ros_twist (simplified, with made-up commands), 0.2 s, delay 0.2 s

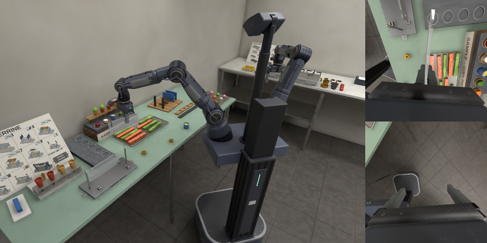R 386 -404 316, 0 0 -100, 0 -100 0, 110. L 171 703 210, 1 -1 -100, 87 50 1, 6. Base. Camera -1027 680 888, 83 -22 -50, -24 -97 3

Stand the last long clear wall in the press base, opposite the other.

right_twist: {linear: {x: 0.001, y: -0.002, z: -0.001}, angular: {x: 0.00, y: 0.00, z: 0.00}}
right_gripper: {position: 0.110}
left_twist: {linear: {x: 0.001, y: -0.002, z: 0.001}, angular: {x: 0.00, y: 0.00, z: 0.00}}
left_gripper: {position: 0.000}
cmd_vel: {linear: {x: -0.150, y: 0.052}, angular: {z: 0.34}}
